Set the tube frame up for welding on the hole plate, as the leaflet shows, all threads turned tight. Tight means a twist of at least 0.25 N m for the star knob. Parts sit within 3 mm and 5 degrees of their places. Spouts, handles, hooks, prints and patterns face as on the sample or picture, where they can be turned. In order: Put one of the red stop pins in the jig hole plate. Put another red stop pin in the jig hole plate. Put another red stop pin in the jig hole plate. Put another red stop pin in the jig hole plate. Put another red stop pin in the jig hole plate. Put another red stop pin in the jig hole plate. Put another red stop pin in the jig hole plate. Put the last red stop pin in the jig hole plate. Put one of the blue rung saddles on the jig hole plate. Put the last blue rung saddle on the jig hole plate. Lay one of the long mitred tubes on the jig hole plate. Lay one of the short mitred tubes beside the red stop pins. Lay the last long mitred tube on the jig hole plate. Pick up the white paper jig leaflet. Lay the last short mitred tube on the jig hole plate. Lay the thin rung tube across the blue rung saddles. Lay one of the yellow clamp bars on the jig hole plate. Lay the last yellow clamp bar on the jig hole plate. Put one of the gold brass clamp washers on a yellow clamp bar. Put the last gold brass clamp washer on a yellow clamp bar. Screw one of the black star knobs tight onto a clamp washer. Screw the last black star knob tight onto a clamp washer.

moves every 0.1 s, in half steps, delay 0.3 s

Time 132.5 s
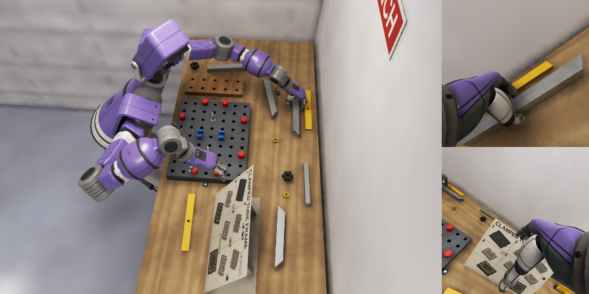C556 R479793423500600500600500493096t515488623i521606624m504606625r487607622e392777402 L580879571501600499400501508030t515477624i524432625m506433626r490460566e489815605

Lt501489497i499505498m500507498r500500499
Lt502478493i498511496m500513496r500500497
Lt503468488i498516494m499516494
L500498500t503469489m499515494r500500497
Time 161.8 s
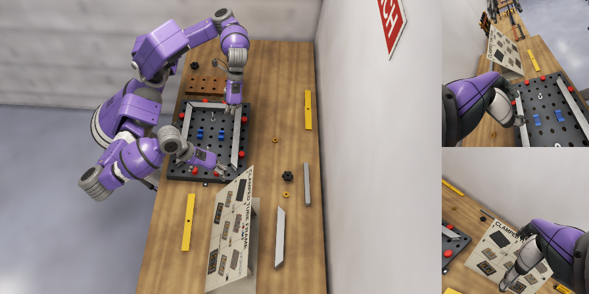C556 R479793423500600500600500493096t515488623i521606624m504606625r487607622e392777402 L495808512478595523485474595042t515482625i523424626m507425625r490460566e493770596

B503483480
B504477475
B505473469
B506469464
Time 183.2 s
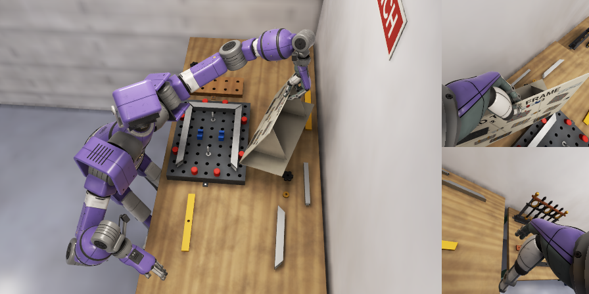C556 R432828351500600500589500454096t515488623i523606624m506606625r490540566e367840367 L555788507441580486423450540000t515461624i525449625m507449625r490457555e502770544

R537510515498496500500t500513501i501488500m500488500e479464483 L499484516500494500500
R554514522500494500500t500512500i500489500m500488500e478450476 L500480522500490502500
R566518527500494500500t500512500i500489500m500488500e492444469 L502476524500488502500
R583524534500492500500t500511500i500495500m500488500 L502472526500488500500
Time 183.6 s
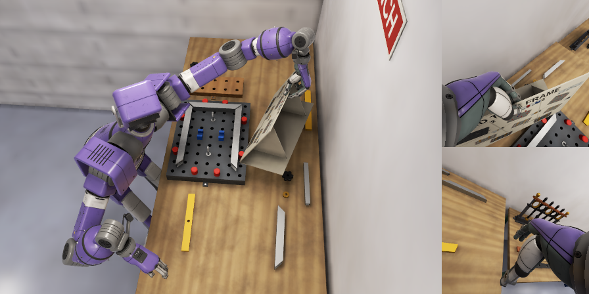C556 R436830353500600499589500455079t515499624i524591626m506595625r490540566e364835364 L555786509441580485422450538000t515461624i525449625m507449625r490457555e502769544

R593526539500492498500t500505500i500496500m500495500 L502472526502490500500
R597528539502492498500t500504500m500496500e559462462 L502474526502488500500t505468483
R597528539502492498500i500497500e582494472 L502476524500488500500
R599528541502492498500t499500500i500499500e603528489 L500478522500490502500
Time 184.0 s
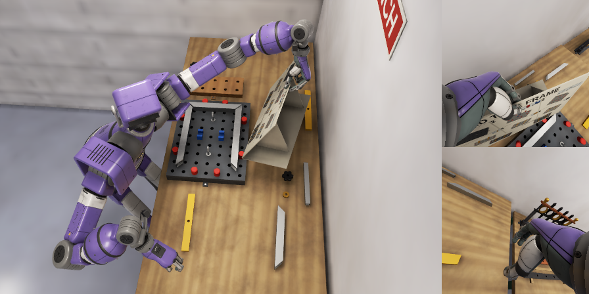C556 R455835360499600499592501460054t515512625i524581626m506581625r490540566e366823356 L556781515443580480419450530000t515461624i525449625m507449625r490457555e501767544

R599528543500490498500t500503500i500498500m500498500 L499480518500494502500
R603528545500490498500t500501500i500501500m501500500 L501484512500496500500
R601528543500490498500 L501492508500496500500
R601526543500490498500i500501500m500501500 L500496504
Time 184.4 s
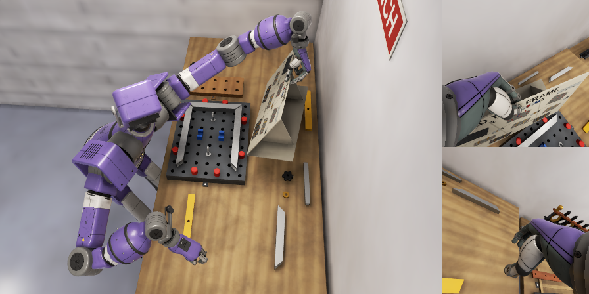C556 R475841369499600500594501466050t515514625i524579626m506579625r490540566e386826353 L556776519444579476417450525000t516461624i525448625m507449625r490457555e500764543

R601528543500490498500
R601528543500492498500 L500498500
R601528543498492498500
R601528541498490498500
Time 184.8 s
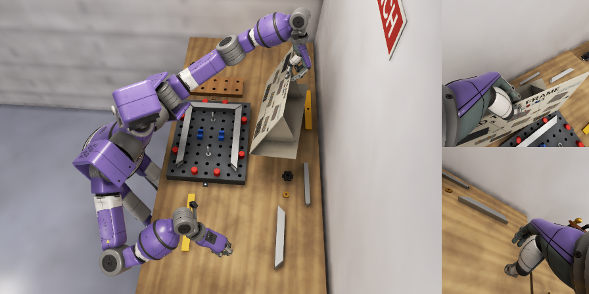C556 R495847377499600500596501473051t515514625i524580626m506580625r490540566e408833359 L556776519445580475417450524000t516461624i525448625m507449625r490457555e500763543

R599528541500490498500
R601528541500492498500
R601530543500492498500
R599530541500490498500
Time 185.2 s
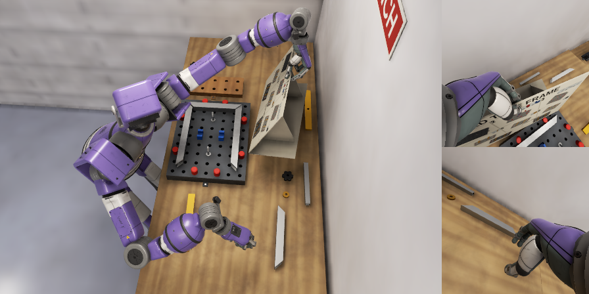C556 R513852385499600499598501478051t515514625i524580626m506580625r490540566e425835368 L556776520445580475417450524000t516461624i525449625m507449625r490457555e500763543

R597534541500490498500
R591538538500492498500
R583544534500494498500
R564544525500494498500
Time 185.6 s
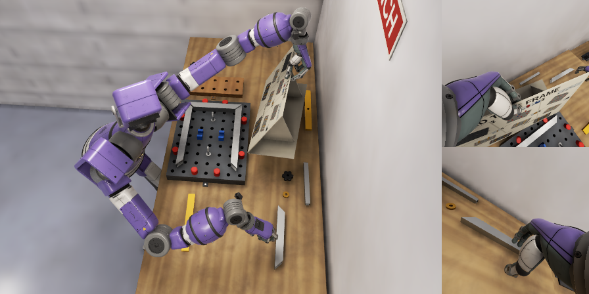C556 R534858393499600499599501485051t515514625i524580626m506580625r490540566e441833379 L556776519445580475417450524000t516461624i525448625m507449625r490457555e500763543

R545542519
R527534510
R512524505
R504512500
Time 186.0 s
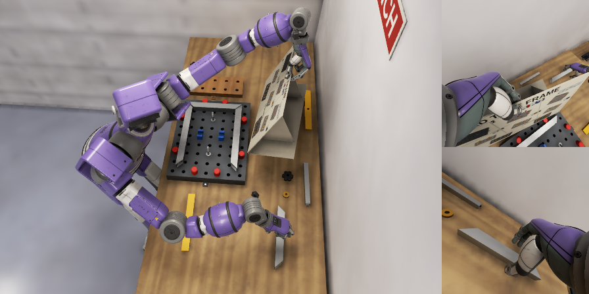C556 R548868399499600499599501489051t515514625i524580626m506580625r490540566e451830390 L556776519445580475417450524000t516461624i525448625m507449625r490457555e500763543

R502504500
hold
hold
R500510500502498498500t500502500i500498500m500498500
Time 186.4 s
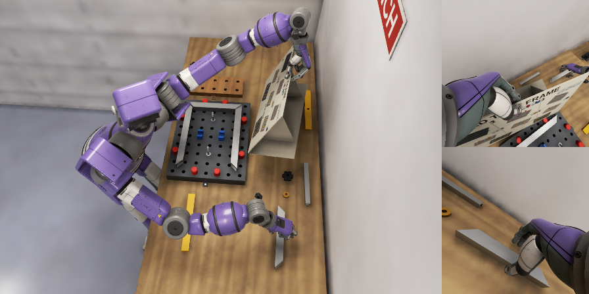C556 R549870400499600499599501489051t515514625i524580626m506580625r490540566e452830391 L556776519445579475417450524000t516461624i525448625m507449625r490457555e500763543

R500522498t500505500i500495500m500495500
R498532498i500495500m500495500
R500534500t500505500i500495500m500495500
R500532500t500504500i500494500m500495500
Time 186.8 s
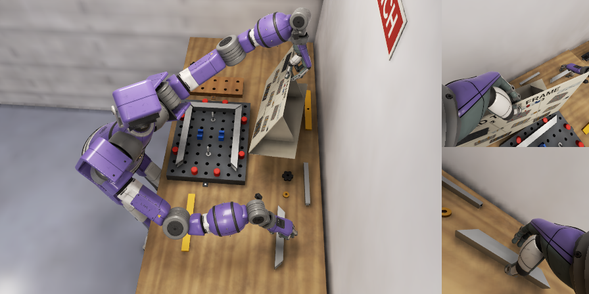C556 R549873399500600500599500489045t515517625i524577626m506577625r490540566e451831392 L556776519445579475417450524000t516461624i525448625m507449625r490457555e500763543

R500522500t500504500i500494500m500495500
Rt500504500i500494500m500495500
Rt500504500i500494500m500495500
Rt500505500i500499500m500495500
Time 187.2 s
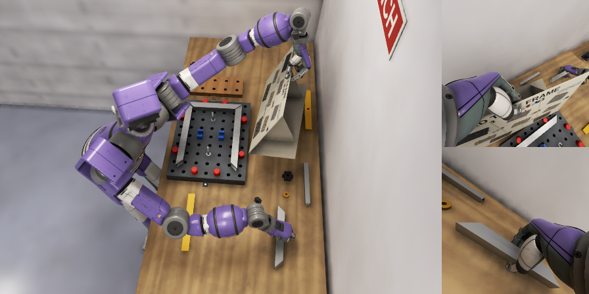C556 R549878399500600500599500490035t515521625i524571626m506571625r490540566e451833393 L556776519445579475417450524000t516461624i525448625m507449625r490457555e500763543

Rt500505500m500499500
Rt500501499i500497499m500499499
Rt501511497i499492498m500494497r500500499
Rt502521493i498487496m500488495r500500497 Lt506468483m498518488
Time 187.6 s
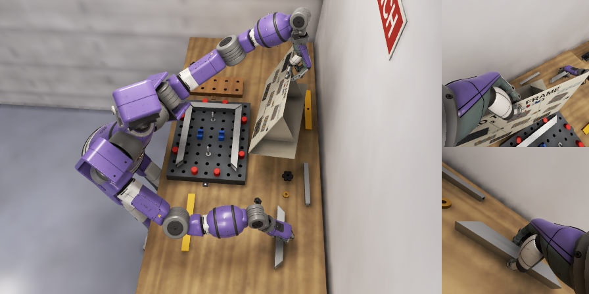C556 R549879399500600500599500490028t515525625i524568626m506568626r490540566e451833393 L556776519445579475417450524000t516461624i525448625m507449625r490457555e500763543

Rt502528490i498484495m500486494
R500492500m499487495r500500497
R498484500r500500497 Li496511495m499517490
R494466504502496500500
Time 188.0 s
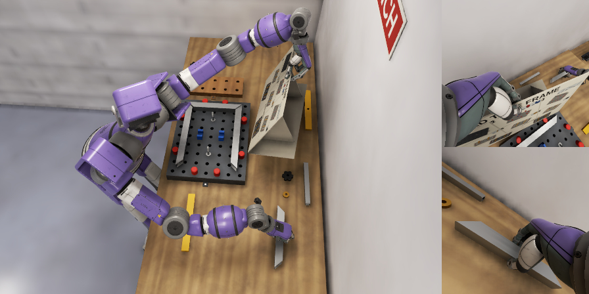C556 R549879399500600500599500489024t515527624i524566625m507566625r490540564e451833393 L556776519445579475417450524000t516461624i525448625m506449625r490457555e500763543

R489452513502492500500t503527491r500500497
R474440528500482500500e486496473
R459442543500474500500r500501497e478502468 Li497513495
R444444556500468500500e474508468
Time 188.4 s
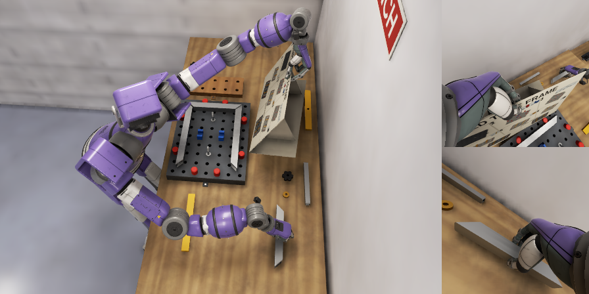C556 R548873401500600501600500493024t515527624i524566625m506566625r490540560e450833391 L556776519445579475417450524000t516461624i524448625m505449625r490457555e500763543

R436450565500464500500e472510474
R433456567500460500500m500487495r500501498e474510478
R433462569500458500500e479508481
R433466569500458502500e483508485
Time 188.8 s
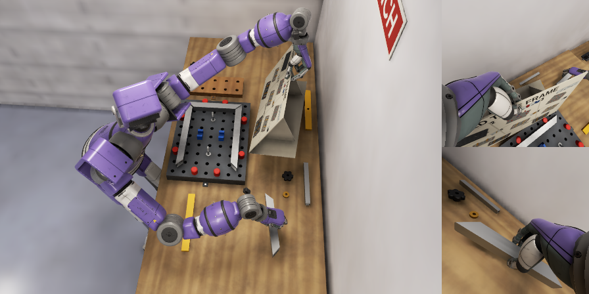C556 R536862412501600500599499516024t515527624i524566625m506566625r490541557e445834385 L556776519445579475417450524000t516461624i525449625m506449625r490457555e500763543

R433468569502460502500e487504489
R433466569502460502500
R433466569500460502500
R433468569500460502500
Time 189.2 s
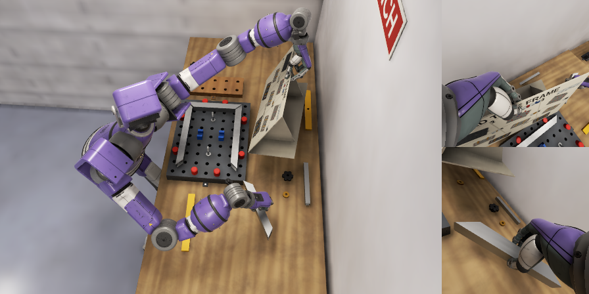C556 R523856426501600500590499543024t515527624i524566625m506566625r490542556e441836382 L556776519445579475417450524000t516461624i525449625m506449625r490457555e500763543

R433468569502460500500
R435476567502460500500
R435486567500460502500
R433492569500460502500
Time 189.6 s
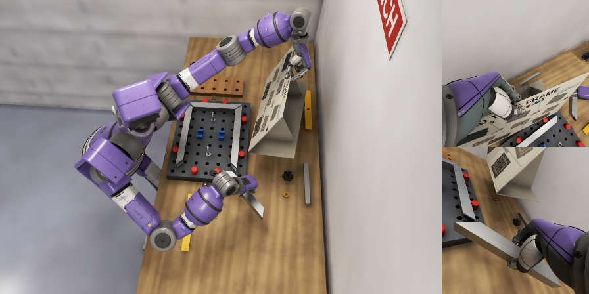C556 R509850440501600500575499567024t515527624i524566625m506566625r490542556e440836382 L556776519445579475417450524000t516461624i525449625m506449625r490457555e500763543

R433494571500460502500
R433496569500460502500
R433498569502460500500
R433502567502460500500
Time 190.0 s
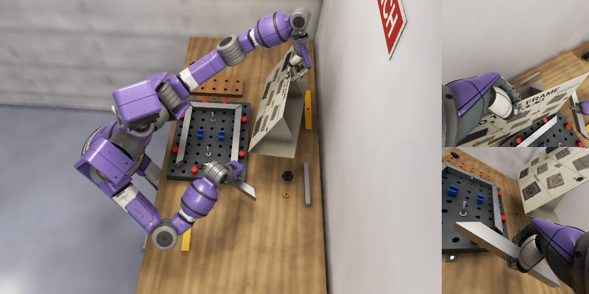C556 R495849454500600500553500585024t515527624i524566625m506566625r490542556e442838384 L556776519445579475417450524000t516461624i525449625m506449625r490457555e500763543

R435506567500460502500
R436512565500462502500
R440520560500464500500 Lt505467483i495513494m499516490
R449528550502470500500
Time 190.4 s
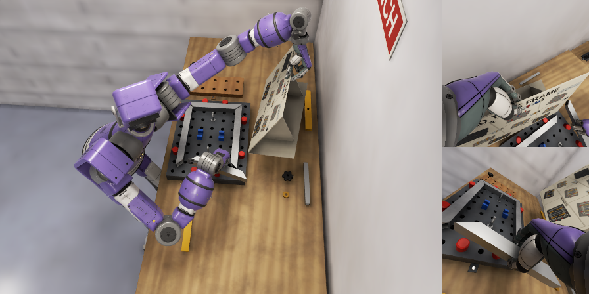C556 R482851468500600500527500596024t515527624i524566625m506566625r490542556e443840390 L556776519445579475417450524000t516461624i525449625m506449625r490457555e500763543

R464532535500480500500
R479530520500488500500
R492520507t504527490r500501500
R500508500
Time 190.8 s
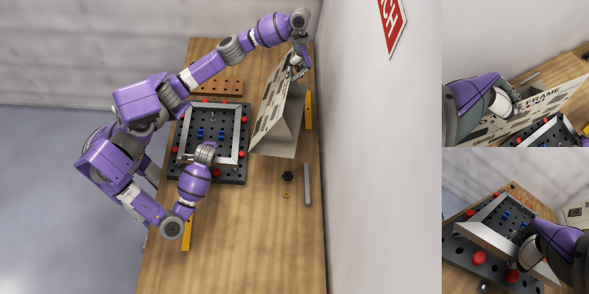C556 R473856477500600500509500600024t515527624i524566625m506566625r490542556e443843395 L556776520445579475417450524000t516461624i525449625m506449625r490457555e500763543

hold
R500498500
hold
hold
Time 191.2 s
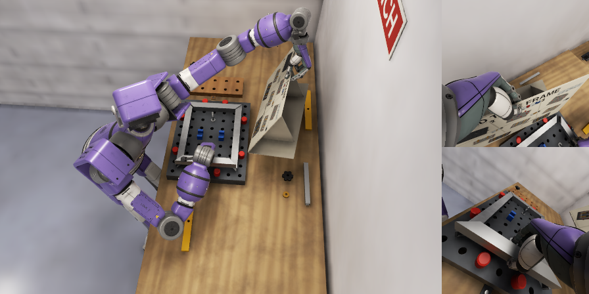C556 R472860477500600500507500600024t516527624i524566625m506566625r490543556e442845395 L556776519445579475417450524000t516461624i525449625m506449625r490457555e500763543

R500498502
R502500502
R502504502
R502506502
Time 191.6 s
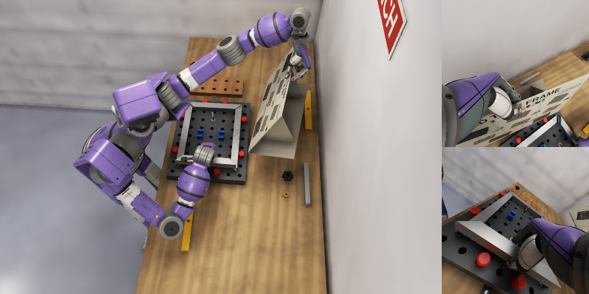C556 R472860478500600500507500600024t516527624i524566625m506566625r490543556e442845396 L556776519445579475417450524000t516461624i525449625m506449625r490457555e500763543

R500508500
R500508500
R498508500
R498508500 Li495513493
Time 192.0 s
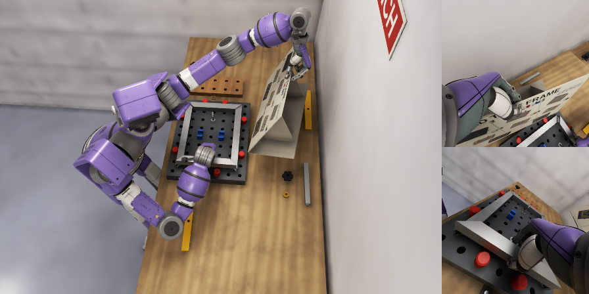C556 R473862478500600500507500600024t516527624i524566625m506566625r490543556e442845396 L556776519445579475417450524000t516461624i525449625m506449625r490457555e500763543

R500508500
R500508500
R500508500
R498508500
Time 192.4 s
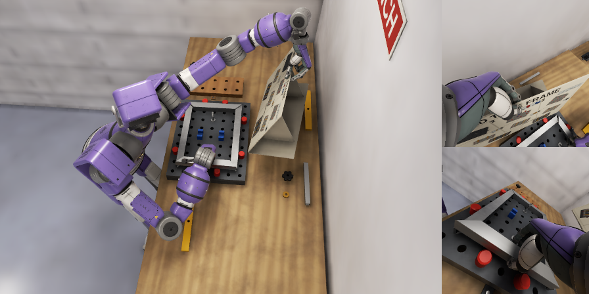C556 R473864478500600500507500600024t516527624i524566625m506566625r490543556e440846395 L556776519445579475417450524000t516461624i526449625m506449625r490457555e500763543

R498508500
R500510500
R500510500
R500508500
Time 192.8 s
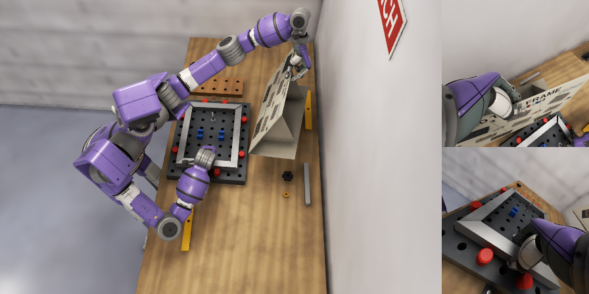C556 R473866478500600500507500600024t516527624i524566625m506566625r490543556e439847395 L556776519445579475417450524000t516461624i526449625m506449625r490457555e500763543

R500508500
R500504498
R500502494
hold
